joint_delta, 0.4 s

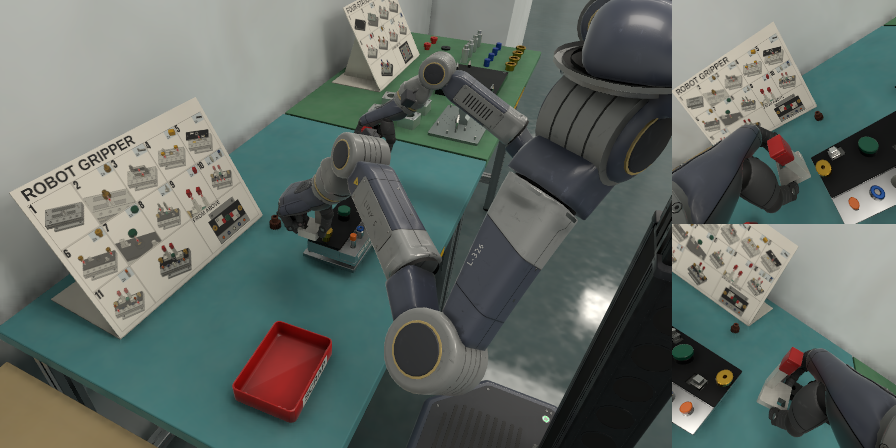R joints 10 11 -9 108 11 -81 1, 483 -170 131, -1 15 -99, 100 5 0, 32, tips 15 22 124, 24 69 125, 7 69 125, -10 42 57, -22 41 52. L joints 56 41 -88 109 21 -74 49, 482 129 135, 0 -14 -99, -100 -1 0, 33, tips 15 -23 124, 24 -70 125, 7 -71 125, -10 -42 56, -22 -42 51. Torso joints 673. Base. Camera 125 748 701, 35 -71 -62, -90 -44 1

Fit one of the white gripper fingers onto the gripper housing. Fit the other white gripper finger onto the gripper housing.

R501505501502502492501485t502525493i499487496m499488496r499501499l500501500 L313499549448443464599485t502477493i499512497m499510497r499498499l500500500 B500500500
